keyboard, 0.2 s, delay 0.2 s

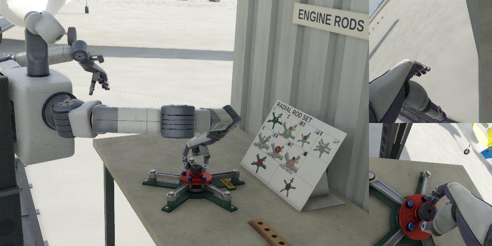R 64 706 1615, 0 100 0, -89 0 45, 47, tips 16 16 125, 24 77 125, 7 78 125, -10 41 59, -22 40 53. L -372 595 2204, 0 100 0, -52 0 -86, 96, tips 15 12 123, 21 -106 124, 4 -106 125, -13 -107 122, -28 -104 102. Base. Camera 796, 1 32 95, 100 -3 0

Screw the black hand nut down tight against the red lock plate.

R> s1 q23 ring 0 0 2 little 0 -1 2
